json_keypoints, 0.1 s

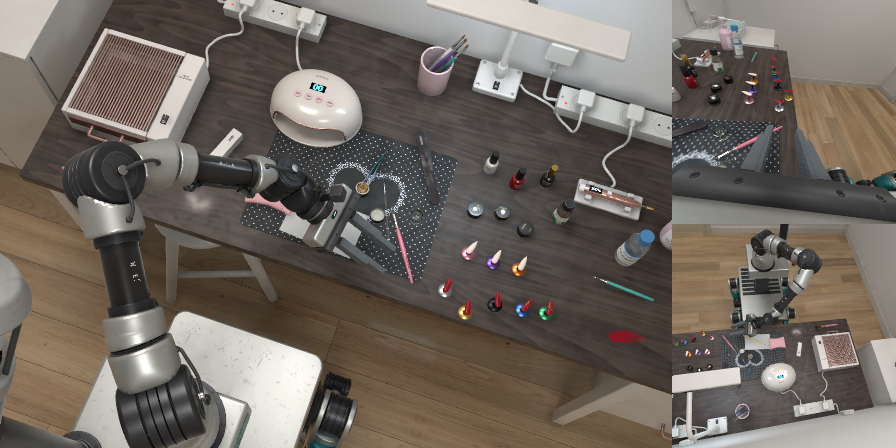R 450 -233 79, -10 -80 -59, -99 12 0, 40. Camera -59 -286 1537, 35 10 -93, 32 -95 2
{"arm": {"points": [462.4, -137.3, 149.6, 480.1, -237.1, 78.8, 420.9, -229.8, 78.8]}}

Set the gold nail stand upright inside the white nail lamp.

{"arm": {"points": [428.8, -176.2, 148.2, 468.0, -271.9, 80.6, 408.6, -277.6, 80.4]}}
